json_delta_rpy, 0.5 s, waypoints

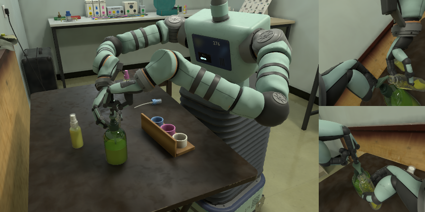R 634 41 843, -18 71 -68, 97 3 -22, 25, tips 13 19 104, 18 57 105, 4 57 105. L 660 85 900, 30 -18 -94, -81 47 -35, 0, tips 18 -37 68, 14 -40 105, 5 -37 63. Base. Camera 971 662 1235, -57 -69 -44, -77 64 -1

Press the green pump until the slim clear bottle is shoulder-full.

{"right": {"position": {"x": -0.5, "y": -0.2, "z": -0.7}, "grip": 0.13, "thumb": {"thumb_x": 2.2, "thumb_y": 26.2, "thumb_z": -8.8}, "index": {"index_x": -1.1, "index_y": -17.5, "index_z": -6.1}, "middle": {"middle_x": -0.5, "middle_y": -9.1, "middle_z": -3.1}}, "left": {"position": {"x": 0.1, "y": 0.1, "z": 8.3}, "rotation": {"roll": 0.2, "pitch": 0.0, "yaw": 0.0}, "thumb": {"thumb_x": 0.5, "thumb_y": -0.7, "thumb_z": 0.1}, "index": {"index_x": -0.5, "index_y": -0.8, "index_z": 0.3}, "middle": {"middle_x": -0.1, "middle_y": 0.2, "middle_z": 0.5}}}
